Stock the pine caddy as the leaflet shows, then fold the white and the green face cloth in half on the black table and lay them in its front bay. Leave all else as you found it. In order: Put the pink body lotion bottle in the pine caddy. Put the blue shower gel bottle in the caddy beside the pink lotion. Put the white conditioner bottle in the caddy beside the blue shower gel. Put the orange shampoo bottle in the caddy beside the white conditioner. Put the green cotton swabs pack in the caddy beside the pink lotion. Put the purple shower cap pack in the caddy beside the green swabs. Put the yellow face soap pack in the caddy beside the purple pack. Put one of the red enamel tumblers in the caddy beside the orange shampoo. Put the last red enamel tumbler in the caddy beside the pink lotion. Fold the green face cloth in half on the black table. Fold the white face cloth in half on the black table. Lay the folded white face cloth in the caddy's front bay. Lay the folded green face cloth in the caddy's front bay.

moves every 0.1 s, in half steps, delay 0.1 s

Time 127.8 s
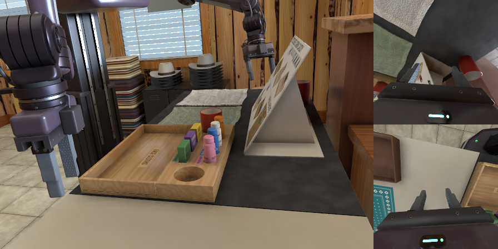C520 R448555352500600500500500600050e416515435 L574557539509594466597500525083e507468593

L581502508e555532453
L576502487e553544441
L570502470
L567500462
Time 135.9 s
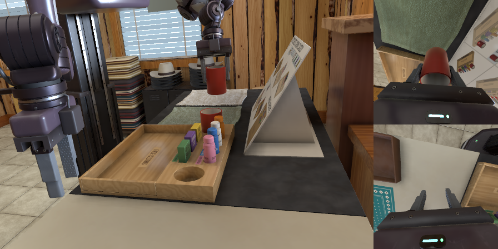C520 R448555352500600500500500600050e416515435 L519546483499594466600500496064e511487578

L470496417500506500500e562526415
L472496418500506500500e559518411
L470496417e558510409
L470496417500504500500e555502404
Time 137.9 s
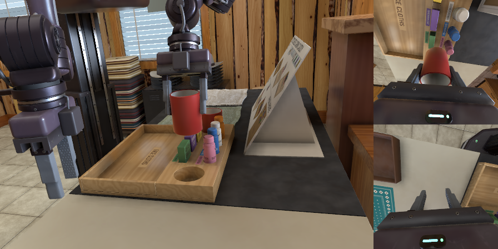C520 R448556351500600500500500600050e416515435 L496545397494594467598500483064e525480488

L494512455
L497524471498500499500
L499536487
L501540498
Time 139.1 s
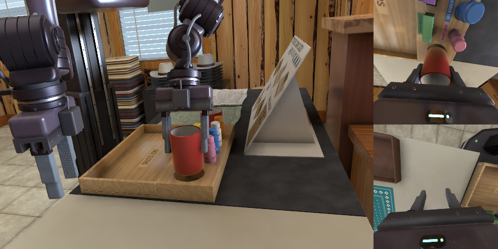C520 R448556351500600500500500600050e416515435 L495562387494594466598500483064e517482483

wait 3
L500498504
hold
L500498506
L500498504
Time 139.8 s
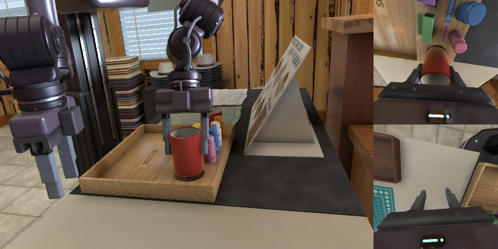C520 R448556351500600500500500600050e416515435 L495562387494594466598500483064e517483483

hold
hold
L499502502
L499506502
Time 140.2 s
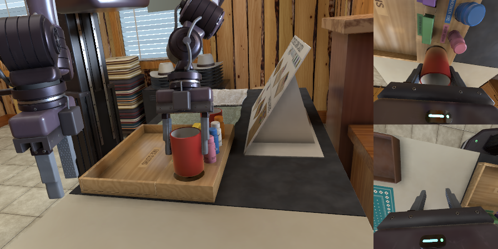C520 R448556351500600500500500600050e416515435 L495563387494594466598500483064e517483483

L497506503
L499504504
L499506504
L499506504
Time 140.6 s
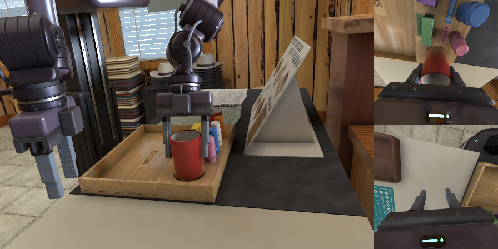C520 R448556351500600500500500600050e416515435 L495564387494594466598500483064e516483483

L499504502
L499504502
hold
hold
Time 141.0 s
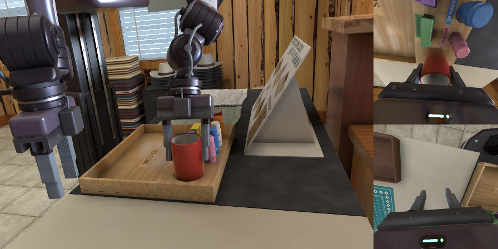C520 R448556351500600500500500600050e416515435 L495566387494594466598500483064e516484483

hold
L500506504
L500514504
L499516504
L499516502
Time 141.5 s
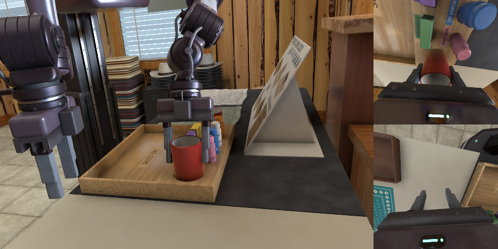C520 R448556351500600500500500600050e416515435 L495568387494594466598500483064e515484483

L499516502
L499512504
L500506504
hold
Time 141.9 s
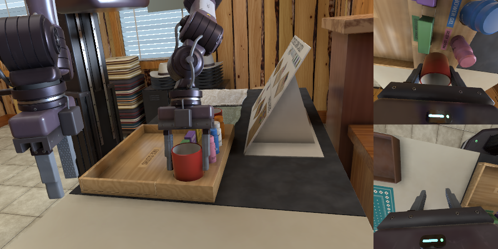C520 R448556351500600500500500600050e416515435 L495572387494594466598500483064e513485482

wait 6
L499500504500500500516
hold
hold
hold
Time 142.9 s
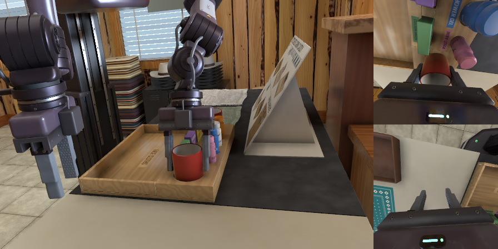C520 R448555352500600500500500600050e416515435 L495572387494594466598500483064e513485483

hold
L499498502
hold
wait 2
L499488502
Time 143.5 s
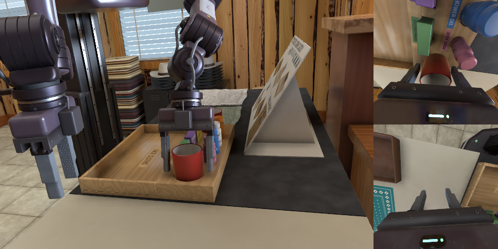C520 R448556351500600500500500600050e416515435 L495572387494594466598500483080e513485482

L499476504
L500466504
L500456504
L499450504
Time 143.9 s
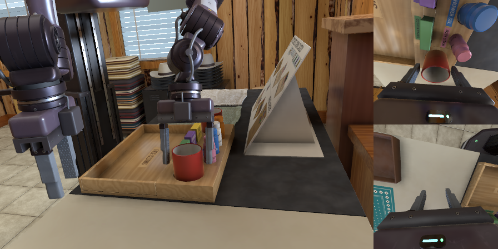C520 R448556351500600500500500600050e416515435 L495567388494594466598500483080e515484483

L497450507
L493454519507500498500
L486460529514500497500
L483470532514500497500
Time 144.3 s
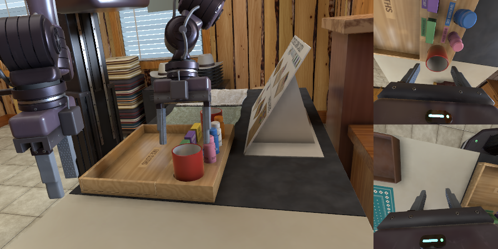C520 R448556352500600500500500600050e416515435 L494556390495595470598500483080e518483484

L485480533513500499500
L490488526512500498500
L493492517507500498500
L496494509
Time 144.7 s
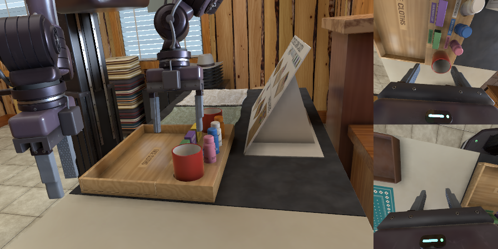C520 R448556351500600500500500600050e416515435 L491553396496598478598500483080e517481482

hold
hold
hold
B497502502
B489506508
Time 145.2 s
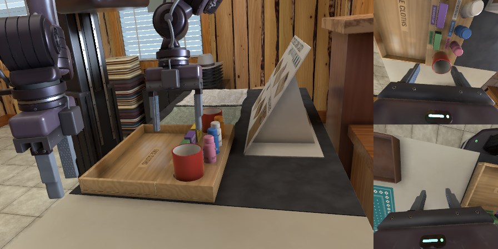C520 R448556352500600500500500600050e415515435 L491552396497598479599500483080e517481482

L498498506500500500500 B478512517
B466519526
L496494511 B457524533
B450527537
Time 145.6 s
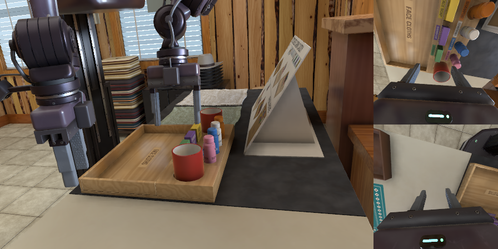C520 R450556367500600500493500600050e411515448 L490552414498598479600500490080e509481502

B447528539
B446528540
B449527539
B454524535
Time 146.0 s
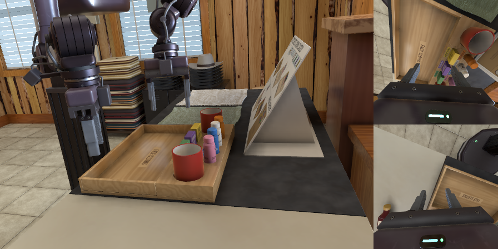C520 R450555389500600500482500598050e405515463 L485552441500598479600500501080e497481526

B462520529
B472515522
B483510514
hold
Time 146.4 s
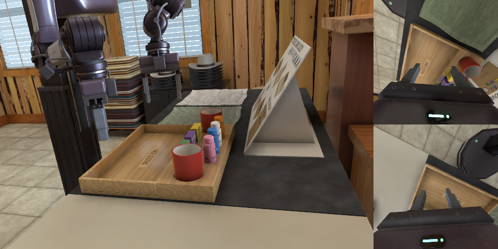C520 R449555406500600500474500596050e397515477 L479552461502598479600500509080e482481548

hold
hold
hold
hold
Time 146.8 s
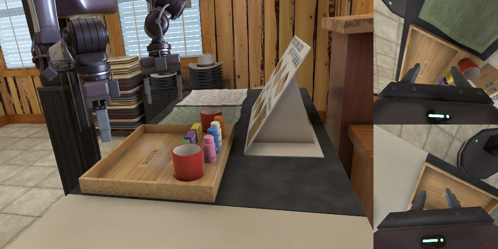C520 R450556406500600500473500596050e396515478 L480553460502598479600500510080e481481550

hold
hold
hold
hold
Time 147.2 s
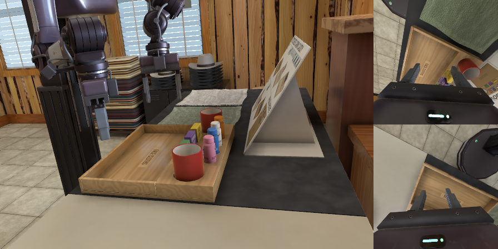C520 R449555407500600500473500596050e396515479 L479552461502598479600500510080e481481550

hold
R504498512500496500500 L503498510
R508496523500494500500 L507498520500502500497
R516498536500490500500 L514500529502504501500
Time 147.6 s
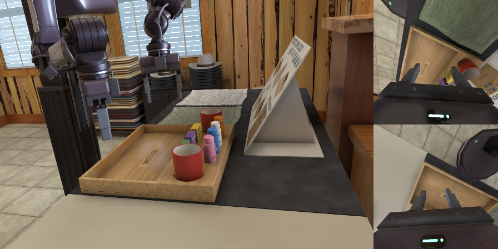C520 R450556408500600500472500596050e396515479 L480552462502598479600500510080e481481551

R525498546500486500500 L520502536503506499500
R531498557500480500500 L527504545503508499496
R537498569500476500497 L532504556504508500500
R545498578498474499500 L537504564504510500495e533484543
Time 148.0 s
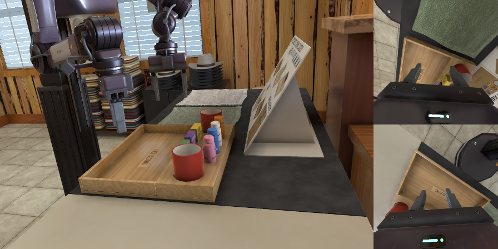C520 R456555419499600500460500591050e393515481 L485553471501598481600499504073e485482557

R547498583501472498500 L543504571504512500500e541468548
R546498585501472498500 L546504574506510500495e541460548
R548500586500472500500 L546506574506510500500e534466550
R548500586500470500500 L544506573504512500495e530466549
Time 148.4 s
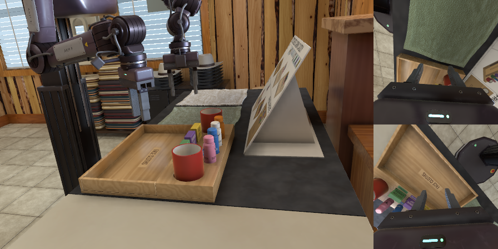C520 R468556439500600499439500579047e389515481 L496555488500599485600499495063e494475570

R548498586503472499500 L544506573506512500500e524468548
R549500582501472498500 L547506572506510500496
R555502580500470500497 L549510571506510500500
R563504574500468500500 L553514568504510500496
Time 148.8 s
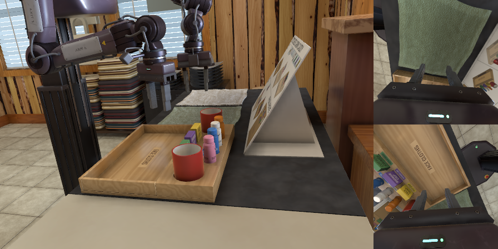C520 R480556457500600499423500563047e393515479 L507557504499599490599500487054e498470581

R571508565500468500500 L557516563504510500500
R578512552501468498500 L561518558506508500496
R582514543503468499500 L562522555507508498500
R585516536503470499497 L562526550505508498500
